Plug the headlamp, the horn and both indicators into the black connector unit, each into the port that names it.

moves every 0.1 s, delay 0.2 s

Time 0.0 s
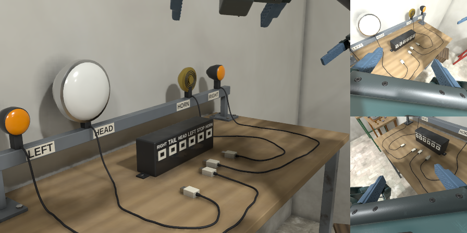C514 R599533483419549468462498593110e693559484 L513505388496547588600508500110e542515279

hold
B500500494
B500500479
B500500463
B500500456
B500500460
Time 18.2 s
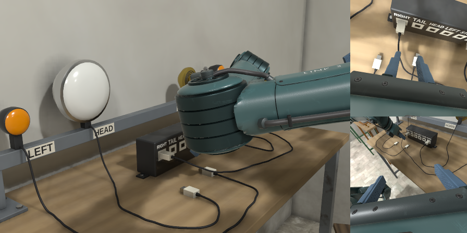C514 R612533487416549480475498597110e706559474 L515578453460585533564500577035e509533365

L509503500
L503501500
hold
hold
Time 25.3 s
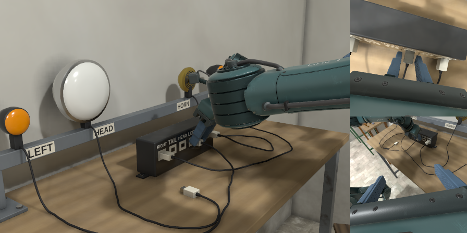C514 R612533487416549480475498597110e706559474 L512580481459586530562502579030e521531391

L506486471500502499503
L501494460
L497502453499502499500
L495507451499503499500
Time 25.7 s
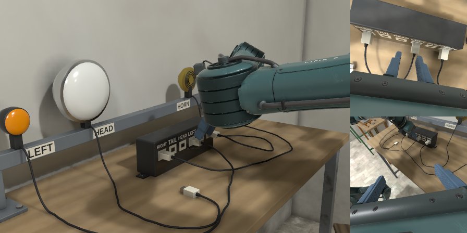C514 R613533487416549479475498597110e706559474 L514574469460586531563501577033e514530380

L495508449
L495507449500502499500e489498448
L496507451499503499503e493499449
L496507455499502499500e497499453
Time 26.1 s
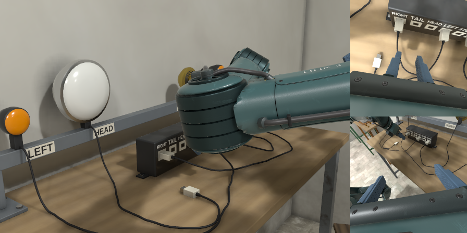C514 R612533487416549479475498597110e706559474 L513577451462587532566501575033e509531365

L496506461499502499500
L497504471
L498503480
L499502490
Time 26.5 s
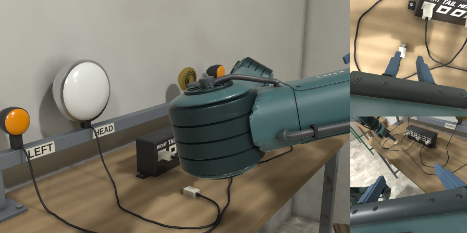C514 R612533487415549480475498597110e706559474 L510579432464587533568500573036e507530344

hold
hold
hold
L497507503
L495515506500501499497
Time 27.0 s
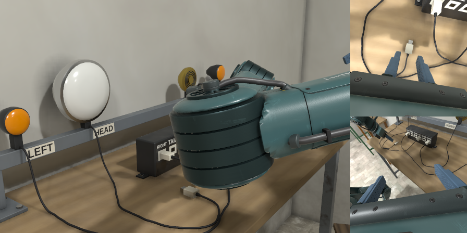C514 R612533487416549480475498597110e706559474 L510580428465588533568500573036e507530338

L493521507
L493522508
L494518507
L495513504
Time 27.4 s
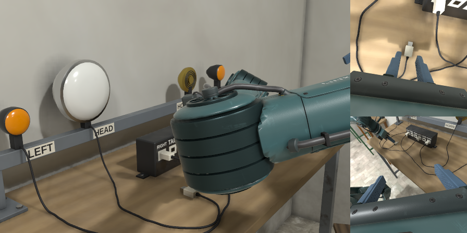C514 R612533487416549480475498597110e706559474 L508587431466588533569500572033e508534340

L497508503
L498506502
hold
L500501501
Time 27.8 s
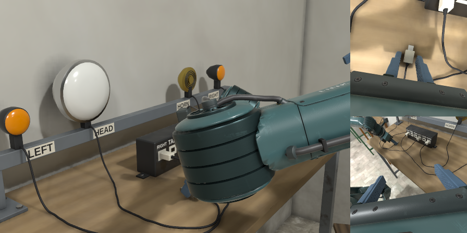C514 R612533487416549480475498597110e706559474 L506592432466588533569500572033e508536342

L500500500500500500467
hold
L499501500
hold
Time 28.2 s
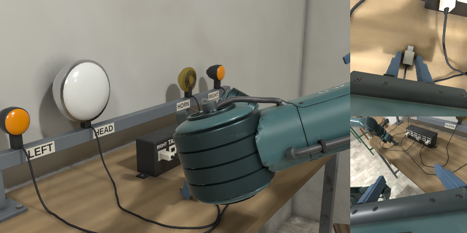C514 R612533487416549480475498597110e706559474 L506592433466588533569500572027e508536342

hold
hold
L500492500
L500482501
L501471504
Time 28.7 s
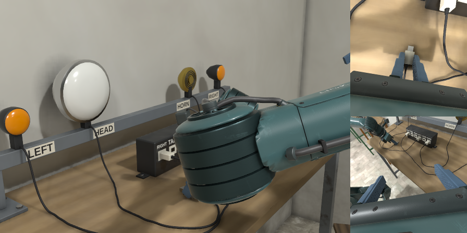C514 R613533487416549480475498597110e706559474 L506592433466588533569500572018e508536342

L503467509e495483510
L505474525500498500500
L508486539499497500500
L510495547499497500500
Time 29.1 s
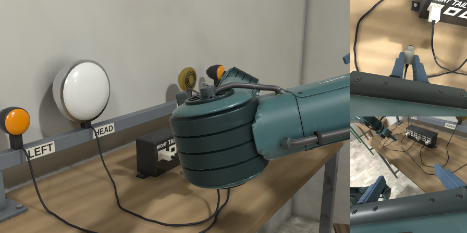C514 R612533486416549480475498597110e706559474 L506582435466588533569500572018e507531344

L510498547500497501500
L510499545500497501500
L508501539500497500500
L504504531500498500500
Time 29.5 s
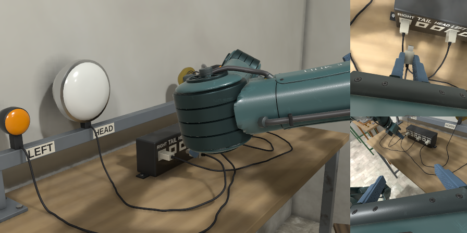C514 R612533487416549480475498597110e706559474 L510578454464588530566501575018e509531365

L499506523
L495509514
L493510508
L495507504
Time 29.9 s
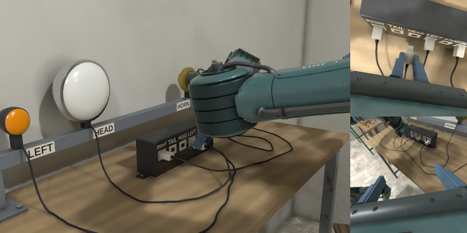C514 R612533487416549480475498597110e706559474 L512580469462588529563502577018e514532380

hold
hold
hold
L499499500
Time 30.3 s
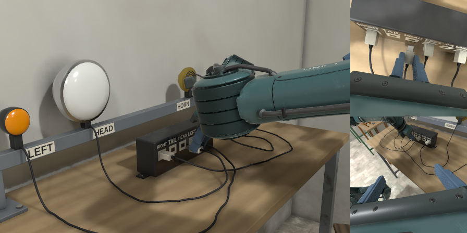C514 R612533487416549480475498597110e706559474 L510582470462588529563502577018e515532381

L497498501500499501500
L496498502
L496499503
L496500504
L496500504
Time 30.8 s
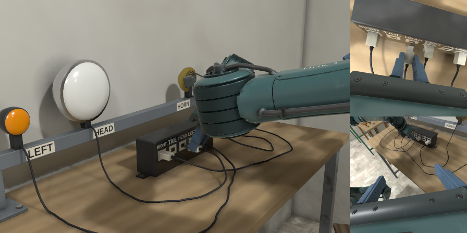C514 R612533487416549480475498597110e706559474 L509582470461588529563502578018e515532381

L496500503
L495499503
L495500503
L495500504
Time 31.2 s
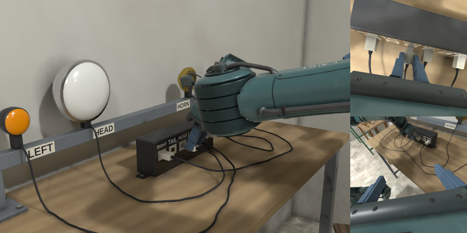C514 R612533487416549480475498597110e706559474 L508582472461588529563502578018e516532382

L494500505
L493500505
L492500505
L491500506
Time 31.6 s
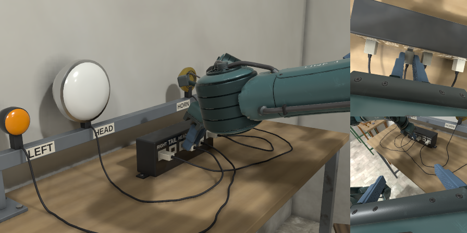C514 R613533486415549480475498597110e706559474 L506581473462588528563503578018e516532383

L491500507
L494500504
L496500503
L498500501
